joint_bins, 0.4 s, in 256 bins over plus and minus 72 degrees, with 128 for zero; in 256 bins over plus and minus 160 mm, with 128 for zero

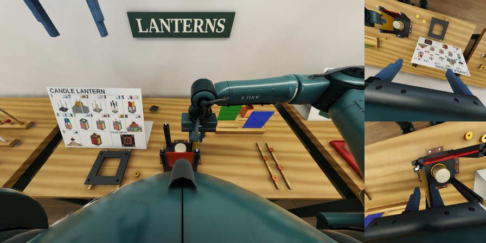R joints 89 27 -96 114 -94 84 -92, 370 -52 168, 0 0 -100, 1 100 0, 26. L joints 147 34 -127 77 -47 101 -148, 462 250 492, 0 0 -100, 0 100 0, 110. Torso joints 500. Base. Head 0 49. Camera 108 0 566, 66 0 -75, 0 -100 0

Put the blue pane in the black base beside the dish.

134 140 133 129 136 134 130 67 128 128 128 128 128 128 128 255 128 128 128 128 128 128
